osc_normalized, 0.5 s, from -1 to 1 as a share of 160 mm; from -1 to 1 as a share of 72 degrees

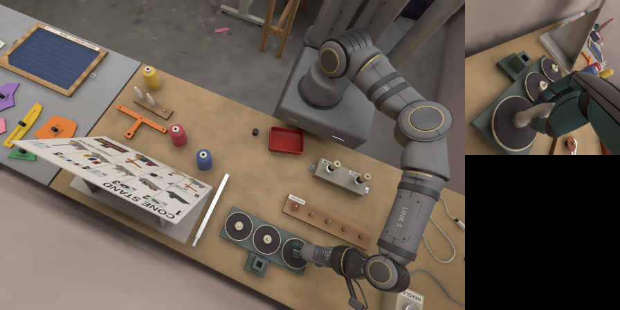R 553 116 78, 0 -1 -100, 3 -100 1, 12, tips 8 27 104, 19 53 106, 2 51 105. Base. Camera 620 -101 761, -35 -10 -93, -40 91 5

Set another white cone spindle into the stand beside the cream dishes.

[-0.013, -0.027, 0.292, 0.002, 0.002, 0.004, 0.08, 0.015, -0.080, 0.001, -0.004, 0.075, -0.005, 0.005, 0.080, 0.002, 0.000, 0.000, 0.000]
